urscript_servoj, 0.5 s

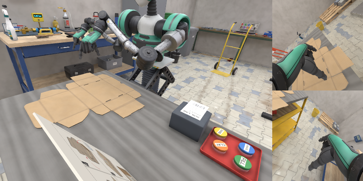R joints -15 37 58 126 64 -95 -13, 328 -490 103, 0 0 -100, 100 3 0, 71, tips 15 -12 123, 15 105 124, 6 44 74, -10 40 66, -21 39 60. L joints 72 4 -60 103 28 -112 68, 468 -85 158, 0 0 -100, -100 0 0, 70, tips 15 12 123, 15 -103 124, 6 -43 75, -10 -40 66, -21 -39 60. Torso joints 238. Base. Camera 871 670 409, -64 -59 -49, -70 71 7
servoj([-0.2539, 0.6405, 1.0102, 2.1963, 1.1206, -1.6570, -0.2231]) # right
rq_move(67) # right
set_thumb([0.015, -0.012, 0.123]) # right
set_index([0.015, 0.105, 0.124]) # right
set_middle([0.006, 0.044, 0.074]) # right
set_ring([-0.010, 0.040, 0.066]) # right
set_little([-0.021, 0.039, 0.060]) # right
servoj([1.2608, 0.0690, -1.0483, 1.8051, 0.4880, -1.9606, 1.1841]) # left
rq_move(69) # left
set_thumb([0.015, 0.012, 0.123]) # left
set_index([0.015, -0.103, 0.124]) # left
set_middle([0.006, -0.043, 0.075]) # left
set_ring([-0.010, -0.040, 0.066]) # left
set_little([-0.021, -0.039, 0.060]) # left
set_torso([0.238])
set_base([0.000, 0.000, 0.0000])

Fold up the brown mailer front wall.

servoj([-0.1673, 0.7285, 0.6089, 2.3229, 1.1063, -1.5514, -0.1436]) # right
rq_move(112) # right
set_thumb([0.015, -0.001, 0.124]) # right
set_index([0.015, 0.093, 0.126]) # right
set_middle([0.006, 0.043, 0.075]) # right
set_ring([-0.010, 0.040, 0.067]) # right
servoj([1.2353, 0.2612, -1.1736, 2.0195, 0.5225, -1.9097, 1.3212]) # left
rq_move(148) # left
set_thumb([0.015, -0.009, 0.117]) # left
set_index([0.015, -0.083, 0.113]) # left
set_middle([0.006, -0.043, 0.074]) # left
set_ring([-0.010, -0.040, 0.067]) # left
set_base([0.000, 0.000, 0.0001])
